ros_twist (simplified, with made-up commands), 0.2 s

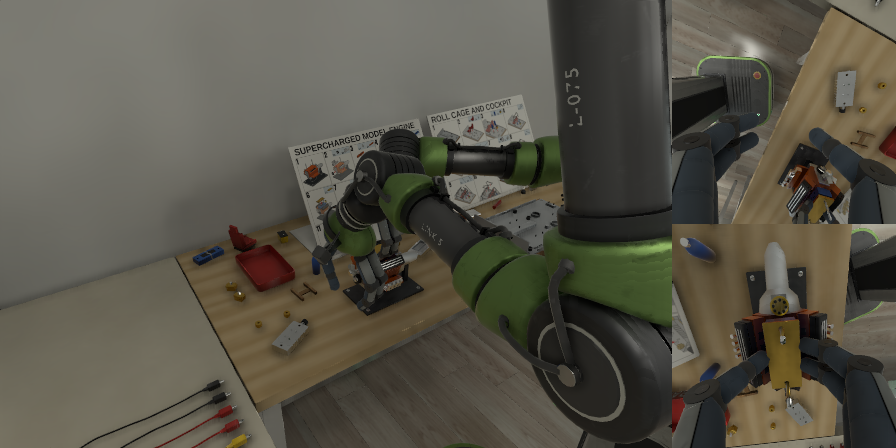R 396 -72 906, -5 1 -100, -94 35 5, 29, tips 0 -23 145, 12 23 146, -12 23 146. L 321 127 952, 0 0 -100, 100 -4 0, 51, tips 0 35 145, 12 -33 147, -12 -34 147. Base. Camera -36 601 1421, 55 -68 -50, -79 -61 -3

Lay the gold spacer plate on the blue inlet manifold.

right_twist: {linear: {x: 0.000, y: 0.000, z: 0.000}, angular: {x: 0.00, y: 0.00, z: 0.00}}
right_gripper: {position: 0.032}
right_thumb: {thumb_x: 0.000, thumb_y: -0.021, thumb_z: 0.003}
right_index: {index_x: 0.000, index_y: 0.023, index_z: 0.001}
right_middle: {middle_x: 0.000, middle_y: 0.018, middle_z: 0.002}
left_twist: {linear: {x: 0.000, y: 0.000, z: 0.000}, angular: {x: 0.00, y: 0.00, z: 0.00}}
left_gripper: {position: 0.051}
left_thumb: {thumb_x: 0.000, thumb_y: 0.000, thumb_z: 0.000}
left_index: {index_x: 0.000, index_y: 0.000, index_z: 0.000}
left_middle: {middle_x: 0.000, middle_y: 0.000, middle_z: 0.000}
cmd_vel: {linear: {x: 0.000, y: 0.000}, angular: {z: 0.00}}
